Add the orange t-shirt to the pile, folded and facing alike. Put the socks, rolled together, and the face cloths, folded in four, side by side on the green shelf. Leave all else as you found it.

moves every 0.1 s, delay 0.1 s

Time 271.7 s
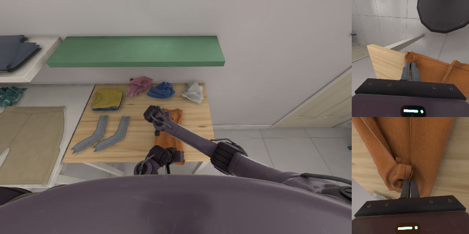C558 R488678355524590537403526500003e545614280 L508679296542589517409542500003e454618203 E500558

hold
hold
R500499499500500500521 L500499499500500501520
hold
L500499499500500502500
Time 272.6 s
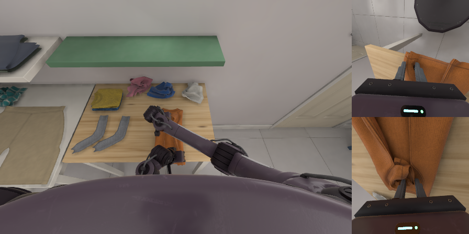C558 R488678355523590537403525500024e546614280 L508679296537591517407538500023e448619205 E500558

R497500498500500501500 L498500499500500503500
R496500498500500502500 L497499499501500504500
R495499498500500503500 L495499499501500505500
R491499497500500503500 L492501499501500506500
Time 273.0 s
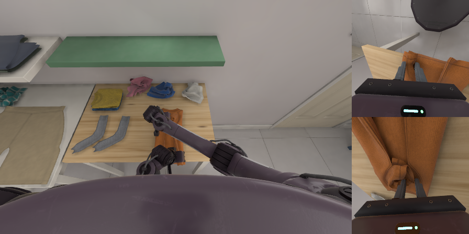C558 R486678354521590537402522501024e545614279 L506679296533593518406533500023e443620208 E500558

R488500497500500503500 L490501500502500506500
R487501497499500503500 L488501499502500506500
R489500496499500503506 L486501499502500506506
R494497496500498502500 L485498499503503507500
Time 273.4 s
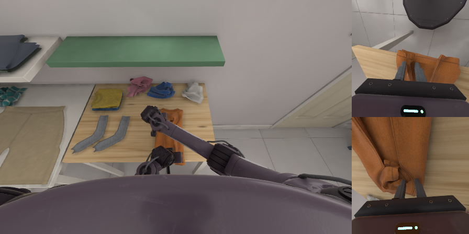C558 R481678353517592536402518500024e542614278 L502680296524595520403524501023e433622214 E500558

R498493497501495501500 L485494499504506508500
R502486498501493501500 L485489501506509508500
R503480498502492501510 L484484502507511508516
R504480498502491500500 L484483502507512509500
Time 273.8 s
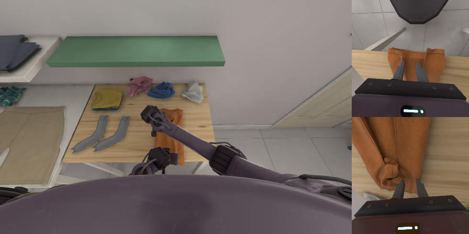C558 R480674353512591539402516493036e545615277 L494676296515595525402512513036e420620222 E500558

R505482498501490499500 L485484503507513509500
R507485499500488497500 L484486505505514508500
R511489500499485496500 L484489506503516507500
R516490501499484495500 L484490507503517507500
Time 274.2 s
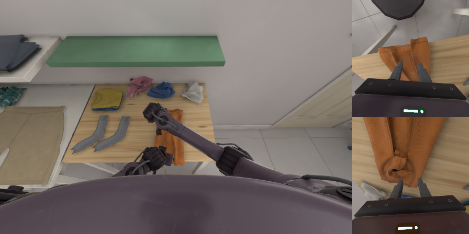C558 R482667352507591541405519476040e551617276 L487670298509594531406498533039e407616231 E500558

R519491501499484494500 L484490509503517508500
R523492503498484494500 L484491512503517508500
R526493504498483495500 L483492514503517508500
R526494503499483495500 L484492516503516507500
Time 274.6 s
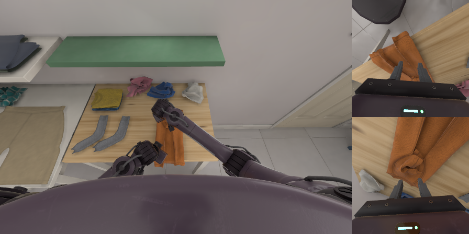C558 R491663354505591540416526452040e557619274 L479666304507594533419486557039e408616225 E500558

R527494503499484494500 L486492517503516507500
R527494504498484494500 L488493517503517508500
R526495504498484495500 L490494518502517508500
R523496504499484495500 L492495519502516507500
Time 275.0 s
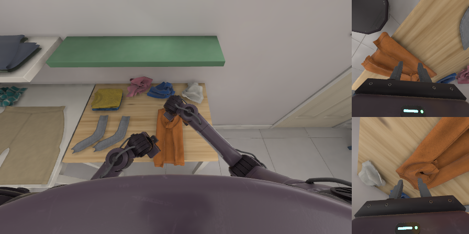C558 R502661356502592539434530432040e562621270 L473663311506593536438475575039e415618220 E500558

R521497504499485495500 L495495519503515507500
R518497504499487495500 L498495520502513506500
R515498503499489496500 L500496521501511504500
R513498503499490497500 L502497521500509504500
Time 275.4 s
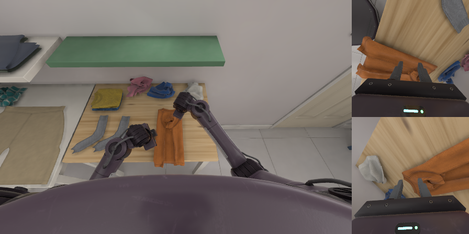C558 R511660358500593538452533419040e564622267 L471661320505593537459468585039e424622223 E500558

R513498503500491497500e501499503 L502497523500507504500
R512498503500491497500e502498504 L502497524500507503500
R512498504499491497500 L503497525500507503500
R511499503499492498500 L504497525500507503500
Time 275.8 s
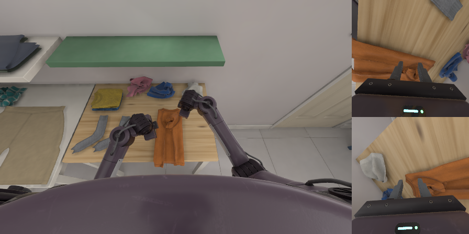C558 R516659359499593537466535412040e564622266 L472660331505593536471467590039e433626231 E500558

R510499503500492498500 L504497525500507503500
R509498503500492497500 L504497526500506502500
R509498503500493497500 L505498526500506502500
R507499503500493498500 L506498525500506503500
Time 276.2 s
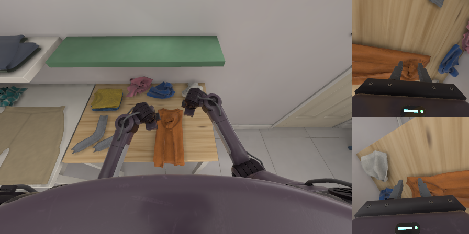C558 R521659361498593536479535409040e564622267 L473659343505594535482466592039e439627242 E500558

R507499503500493498500 L506498524500506503500
R506498503499494498500 L506498523500505502500
R506498503499495498500 L507498522501505502500
R505499502500495498500 L507499521501505502500
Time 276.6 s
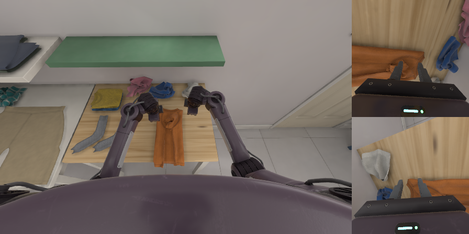C558 R523659363497594535489535407040e563621268 L476659354504594534491466594039e442625254 E500558

R504499502500495498500 L506499520500504502500
R504499502500495499500 L507499518500503501500
R503499501500496499500 L506499515500503501500
L503499508
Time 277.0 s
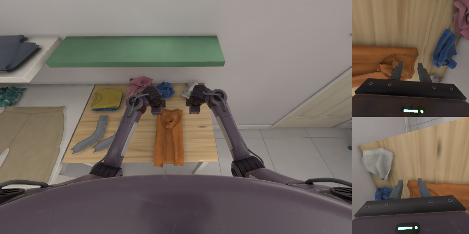C558 R525659364497594535497535406040e563621269 L479659363503594534498466594039e442623264 E500558

R500499499
hold
L500499498
L500499499
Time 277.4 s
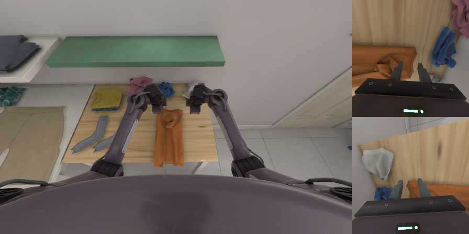C558 R526659364497594535498535406040e563620269 L480659364503594534499466594039e443622267 E500558

R500499499500499500500
B502504500
R500499499500500500500 B506514500
B509523500
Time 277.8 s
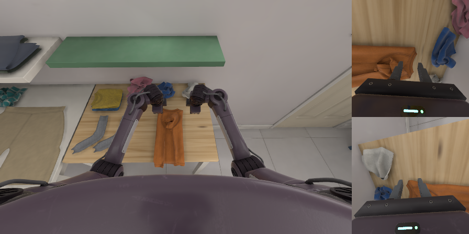C558 R525658364497594535499535406040e563620269 L479658365503594534499466594039e442622267 E500558

B510525500
B507516500
hold
hold
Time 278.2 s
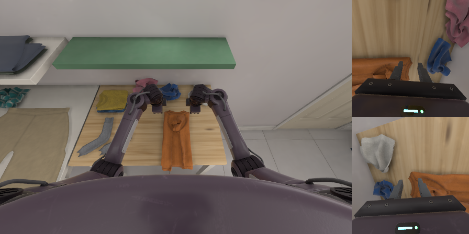C558 R527659364498594534499534406040e567620268 L481659364504594534498466594039e446622265 E500558

hold
hold
hold
hold
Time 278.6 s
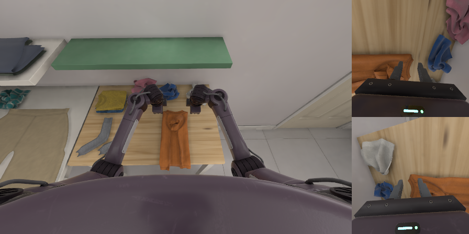C558 R525659364497594535499535406040e562621270 L479658364503594534499466594039e441622267 E500558

hold
hold
hold
hold
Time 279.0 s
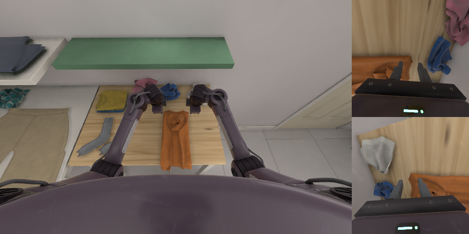C558 R526659364497594534499534406040e563620269 L480659364503594534499466594039e443622266 E500558

R500503499e500502503 L500503499e500502503
R500510499e500510503 L499510500e500510503
R500517500e500517502 L499517500e500517502
R500520500e500519502 L500520499e500520502
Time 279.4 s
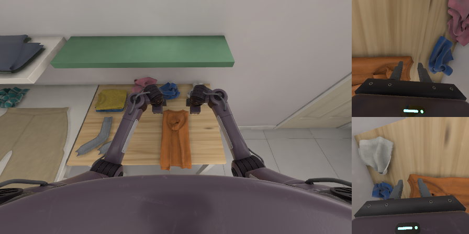C558 R526659364497594534499534406040e564619269 L479659365503594534499466594039e443621267 E500558

R500518499e499519502 L501518498e501519502
R500510498e499512502 L500511499e501513502
hold
hold
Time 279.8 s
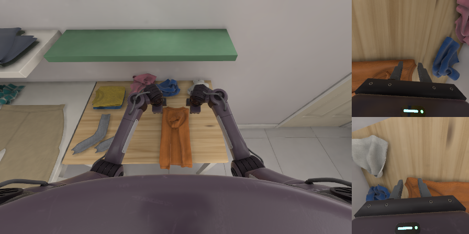C558 R526658364497594534499534406040e563620269 L480659364503594534499466594039e443622266 E500558

hold
hold
R500500500
R499500501499500500500 L501500500499500500500
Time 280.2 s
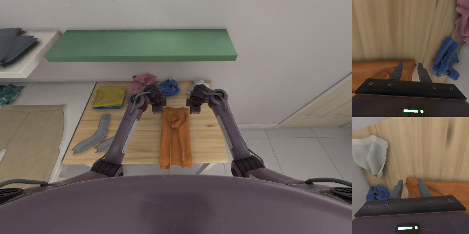C558 R526659364497594534499534406040e563620269 L480659364503594534499466594039e443622267 E500558

R498501502496500500500 L502500502496500500500
R496502503493500500500 L504502504493500500500
R494504505491500500500 L507504506491500500500
R494506505490500500500 L507506506490501500500
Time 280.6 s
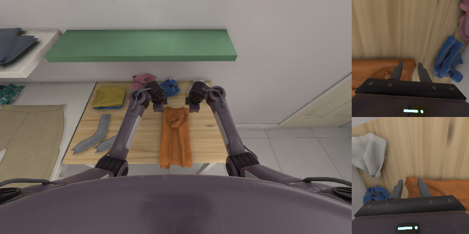C558 R524660366497596527499527404040e559619272 L481660366503596527499473596039e447621270 E500558

R494508504489499500500 L506507506489501500500
R494509503488499500500 L506509505488500500500
R495510503488499500500 L505510504488500500500
R496511503488500500500 L504511503489501500500
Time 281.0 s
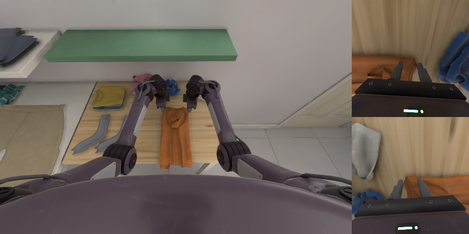C558 R522664368497599510500510400040e551614281 L484664369504600509500491600039e454615279 E500558

R497512502489500500500 L503511502489501500500
R498512500491500500500 L502511501490500500500
R498511499492500500500 L501511500492500500500
R499507499494500500500 L501508499495500500500
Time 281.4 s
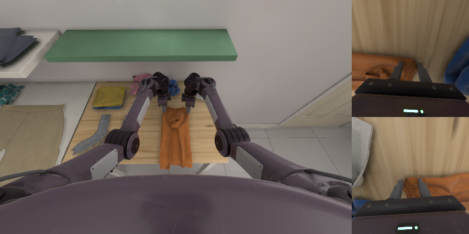C558 R520670369496600493500493400040e548605290 L485669370504600493500507600039e457606289 E500558

hold
hold
hold
R500499498
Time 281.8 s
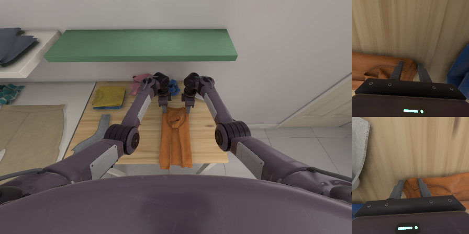C558 R520671369496599489500489401040e548602294 L485671370504599490500510599039e458603292 E500558

hold
R500499498 L498499498
hold
R500499497
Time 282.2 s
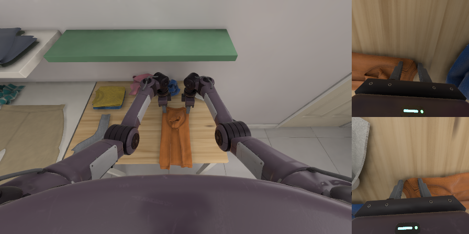C558 R520671369497599489500489401040e548602294 L485671370504599490500510599039e457604292 E500558

hold
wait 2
R500500498 L500500498
R500501498 L500502498
R500501498 L500503498
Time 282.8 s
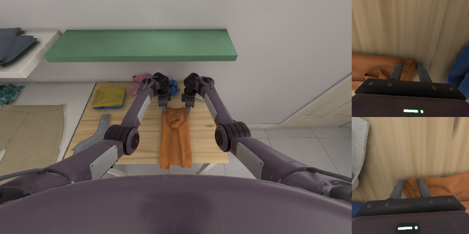C558 R520671369496599489500489401040e548602293 L485671370504599490500510599039e457604292 E500558

R500501498 L500502498
R500501498 L500502498
L500503498
R500502498
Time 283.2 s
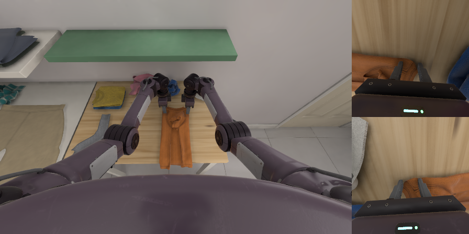C558 R520672369496599490500490401040e548602294 L485672370504599490500510599039e457604292 E500558

hold
hold
R500502498500500500495 L500503498499500500496
hold
hold
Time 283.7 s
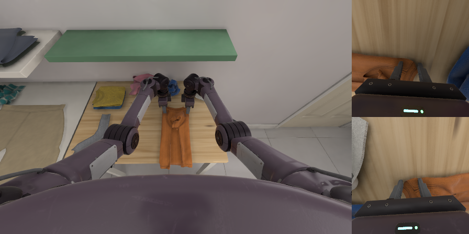C558 R520672369497599490500490400040e548602294 L485672371503599490500510600039e457603293 E500558

hold
hold
hold
R500502498499500500496 L500502497499501500495
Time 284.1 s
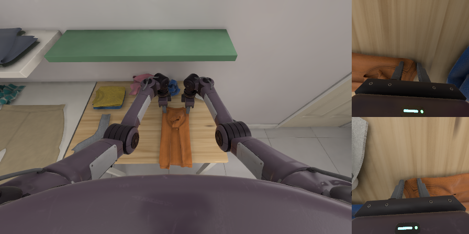C558 R520672369497599490500490400035e548602294 L485672371503599490500510600035e457603293 E500558

R500503498
L500503497
hold
R500502497500499500496 L500503497500500500495
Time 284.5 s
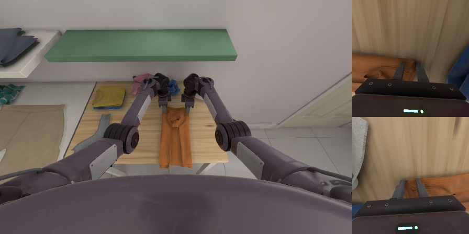C558 R520672369497599490500490401031e548602295 L485672371503599490500510599031e457603293 E500558

hold
hold
R500503497
R500503497499500500494 L500503497499500499495
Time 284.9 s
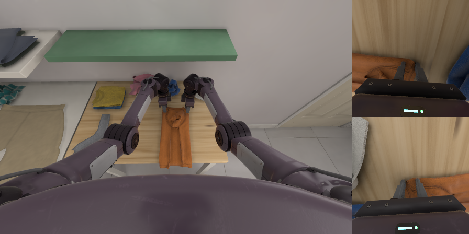C558 R520672369497599490501490400027e548602294 L485672371503599490500510600026e457603293 E500558

hold
L500503499500500500500
hold
R501503498500500500496 L499503498500500500495
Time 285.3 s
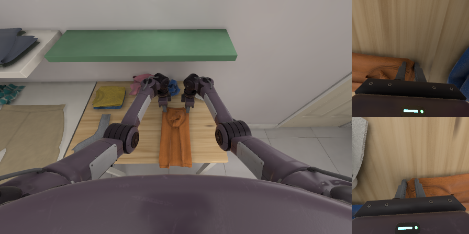C558 R520672369497599489501489401022e548602295 L485672371503599489500511599022e457603293 E500558

hold
L500503499
hold
R501502498500501500494 L499503499501500500495
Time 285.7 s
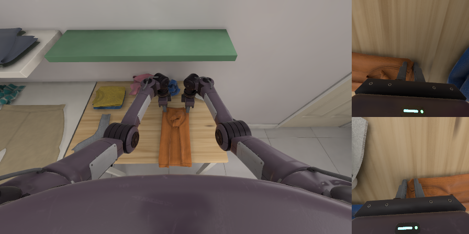C558 R520672369496599489501489401019e548602295 L485672371503599489500511599017e457603294 E500558

hold
R500503498 L500504498
hold
R500503498500500499495 L499503498500500500495
hold
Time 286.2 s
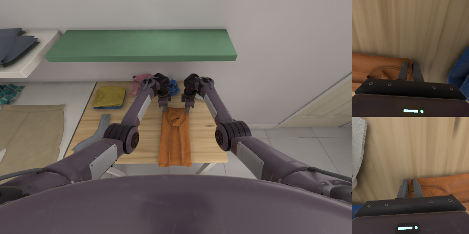C558 R520672369496599489500489401014e548602295 L485672371504599490500510599014e457603293 E500558

R501503498500500500500 L499504499
hold
R501503498500500500497 L499504498500500500497
R501503498500500500497 L499504498500500500497
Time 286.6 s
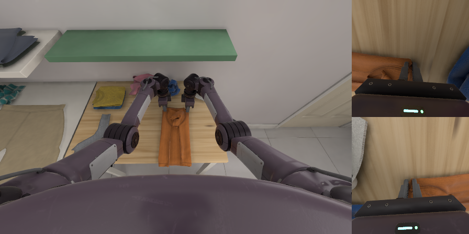C558 R520672369496599489500489401010e548602295 L485672371504599490500510599010e457603293 E500558

hold
L499503499
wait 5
L500504498
hold
hold
L499503498
hold
hold
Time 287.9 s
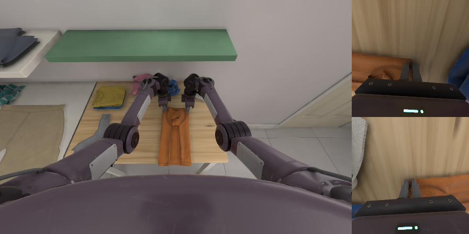C558 R520672369496599490501490401007e548602295 L485672371504599490500510599007e457603293 E500558

L499504498
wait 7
L499503498
hold
hold
hold
L500504498
hold
hold
hold
L499503498
hold
hold
hold
hold
hold
L499504498
hold
hold
hold
hold
L499503498
hold
hold
hold
L500504498
hold
hold
L499503498
hold
hold
hold
hold
L499504498
hold
hold
hold
R500500498503501499500 L499501498503500501500
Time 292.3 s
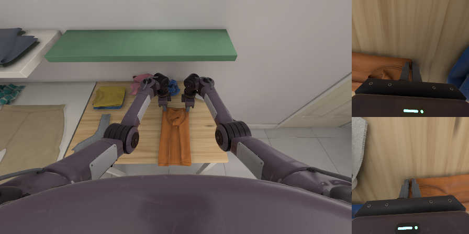C558 R520672369496599490501490401007e548602295 L485672371504599490500510599007e457603293 E500558

R500497498506501499500 L500498498506500500500
R501493496508500500500 L500494496508500500500
R501489495509500500500 L499490495509500500500
R500486493510501500500 L499486494510499500500
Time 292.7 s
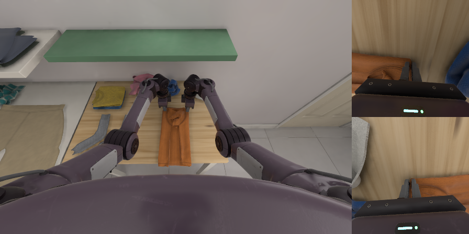C558 R520670368496600497500497400007e549607289 L485671370504600497500503600006e456608287 E500558

R500483493511501501500 L499483493511499500500
R500480492512501501500 L499480491512500499500
R500477490512500500500 L500477489512500499500
R499474486511500500500 L500474486511499500500
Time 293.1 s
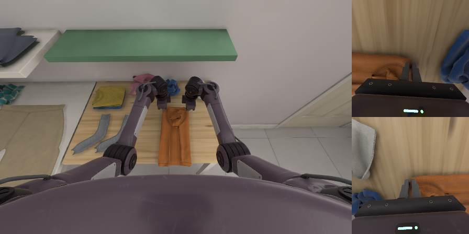C558 R520663366495599514498514401006e551615279 L485664367505599514500486599006e454616277 E500558

R499471483510501500500 L499471483510500500500
R499469481509501500500 L499469480510500500500
R499470479509500500500 L498470479510499500500
R498473478509500500500 L498474478508499500500
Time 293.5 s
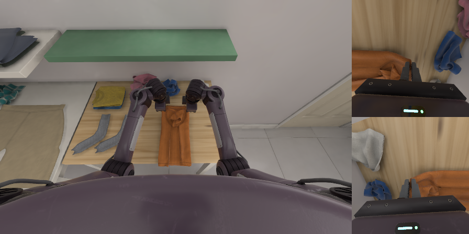C558 R520651359496595530498530404006e549621267 L485651361505595530499470595006e452622266 E500558

R498477479508500499500 L499477478507500500500
R499480480507501499500 L500480479507500500500
R499483480506501500500 L499483481506500501500
R499486482505500500500 L499486483505500500500
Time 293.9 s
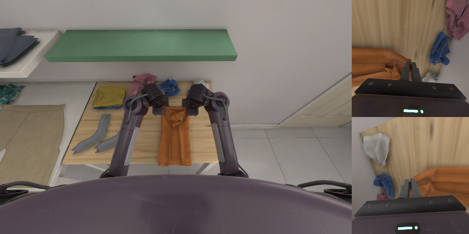C558 R519640350496591542498542409006e549624258 L484640351505591541498459591006e449625256 E500558

R499489486504500500500 L499489485504500500500
R500494492 L499494491
L500498497501500500500
hold
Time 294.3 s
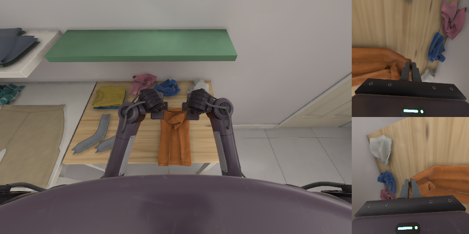C558 R519635345496588547497547412006e551626253 L484636346504588547499453588006e446626252 E500558

hold
hold
R500499498
B499500500
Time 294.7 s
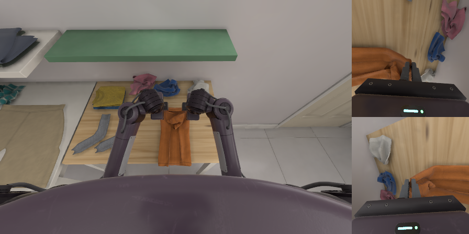C558 R519636345496588547497547412006e550626252 L484636346505588547498453588006e446626251 E500558

B491500500
B477500500
R500498496501500500500 B462500500
B451500500
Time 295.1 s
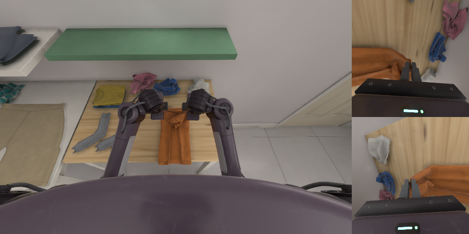C558 R519636343496589546497546411006e550625249 L484636344504588546498454589006e446626248 E500558

B447500501
B449500501
B457500500
B471500500
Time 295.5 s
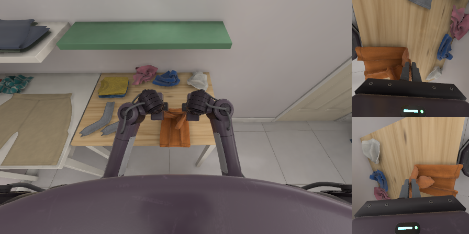C558 R518635345496588548497547412006e551626254 L484635346505588548499452588006e446626252 E500558

B487500500
hold
hold
hold
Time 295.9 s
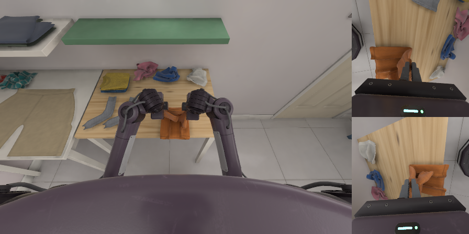C558 R519636346496588547497547412006e551626254 L484636347505588547498453588006e446626253 E500558

hold
hold
hold
hold
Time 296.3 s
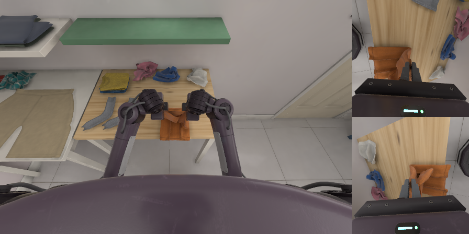C558 R519636344496588547497547412006e551626252 L484636346505588547498453588006e446626251 E500558

hold
hold
hold
hold
